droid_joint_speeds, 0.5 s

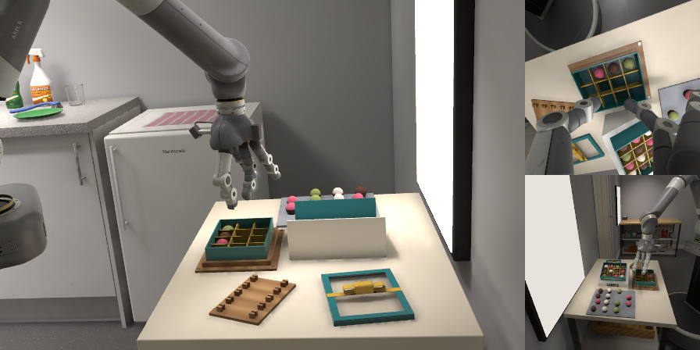R joints 3 24 6 109 -20 56 -48, 563 13 131, -1 -3 -100, 77 64 -3, 40, tips 0 -33 176, 30 124 158, 0 30 178, -30 125 157. Torso joints 685. Base. Camera 167 -1112 515, 36 89 -28, 91 -40 -9

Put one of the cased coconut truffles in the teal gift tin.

[0.14, 0.40, 0.22, -0.65, -0.20, 0.21, -1.03, 0.74, 0.000, 0.000, 0.000, 0.000, 0.000, 0.000, 0.000, 0.000, 0.000, 0.000, 0.000, 0.000, 0.000, 0.000, 0.000, 0.000]
